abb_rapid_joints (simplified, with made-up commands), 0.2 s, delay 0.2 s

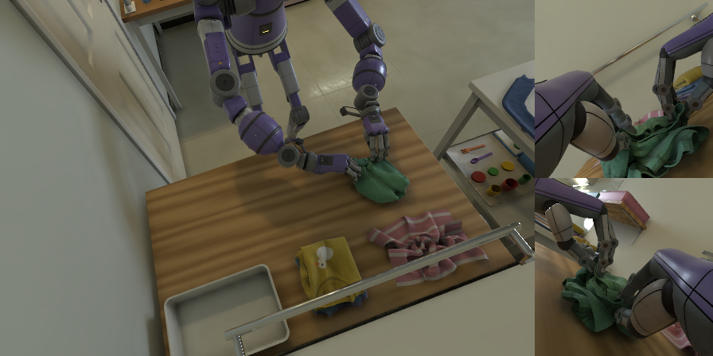R joints 104 13 -99 43 12 29 66, 703 63 30, 32 56 -77, 38 67 64, 0, tips 16 47 120, 22 59 126, 4 56 125, -13 51 122. L joints 61 35 -42 91 -35 -19 79, 684 145 50, 74 -20 -64, -62 16 -77, 0, tips 12 -45 122, 22 -52 125, 4 -57 126, -13 -49 121. Torso joints 330. Base. Camera 1103 -258 872, -50 6 -86, 31 94 -11
T_ROB_R: MoveAbsJ [103.5,13.3,-99.2,42.8,11.9,28.9,65.6], v10, fine, tool0;
T_ROB_R: g_MoveTo 0.0;
T_ROB_R: Set_thumb [16.4,47.4,120.5];
T_ROB_R: Set_index [22.5,58.6,126.1];
T_ROB_R: Set_middle [4.2,55.5,124.8];
T_ROB_R: Set_ring [-12.7,51.0,122.0];
T_ROB_L: MoveAbsJ [60.9,35.2,-41.8,90.7,-34.9,-19.0,79.1], v10, fine, tool0;
T_ROB_L: g_MoveTo 0.0;
T_ROB_L: Set_thumb [12.3,-45.2,121.6];
T_ROB_L: Set_index [22.3,-51.7,124.9];
T_ROB_L: Set_middle [3.8,-56.6,125.9];
T_ROB_L: Set_ring [-12.5,-48.6,121.2];
Set_torso [330.5];
Set_base [0.0,0.0,0.0];

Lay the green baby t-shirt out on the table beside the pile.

T_ROB_R: MoveAbsJ [104.0,14.6,-98.8,45.5,12.0,26.7,65.5], v60, fine, tool0;
T_ROB_R: Set_thumb [19.0,68.4,109.2];
T_ROB_R: Set_index [19.7,37.5,116.9];
T_ROB_R: Set_middle [4.6,47.1,120.6];
T_ROB_R: Set_ring [-12.7,50.9,122.0];
T_ROB_L: MoveAbsJ [62.2,36.4,-43.3,91.5,-32.6,-20.1,78.5], v30, fine, tool0;
T_ROB_L: Set_thumb [19.2,-69.4,108.6];
T_ROB_L: Set_index [19.3,-34.7,116.5];
T_ROB_L: Set_middle [4.9,-45.0,120.3];
T_ROB_L: Set_ring [-12.5,-48.5,121.1];
